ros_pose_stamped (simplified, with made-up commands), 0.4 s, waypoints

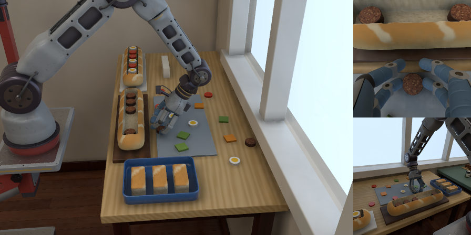R 685 88 36, -57 0 -82, 0 100 0, 20, tips 18 -17 146, 18 19 146, -18 25 147, -18 -23 147. Base. Camera 651 -1032 779, 8 84 -54, 100 -9 0
pose: {position: {x: 0.6853, y: 0.0884, z: 0.0361}, orientation: {x: -0.001, y: -0.955, z: -0.001, w: 0.297}}
gripper: {position: 0.0203}
thumb: {thumb_x: 0.0184, thumb_y: -0.0173, thumb_z: 0.1461}
index: {index_x: 0.0184, index_y: 0.0191, index_z: 0.1459}
middle: {middle_x: -0.0184, middle_y: 0.0245, middle_z: 0.1468}
ring: {ring_x: -0.0184, ring_y: -0.0233, ring_z: 0.1469}
base: {forward: 0.0000, left: 0.0000, turn_left: 0.000}

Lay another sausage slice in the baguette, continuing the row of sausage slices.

pose: {position: {x: 0.6837, y: 0.0916, z: 0.0528}, orientation: {x: -0.001, y: -0.955, z: -0.001, w: 0.297}}
gripper: {position: 0.0193}
thumb: {thumb_x: 0.0184, thumb_y: -0.0170, thumb_z: 0.1460}
index: {index_x: 0.0184, index_y: 0.0185, index_z: 0.1458}
middle: {middle_x: -0.0184, middle_y: 0.0191, middle_z: 0.1454}
ring: {ring_x: -0.0184, ring_y: -0.0177, ring_z: 0.1456}
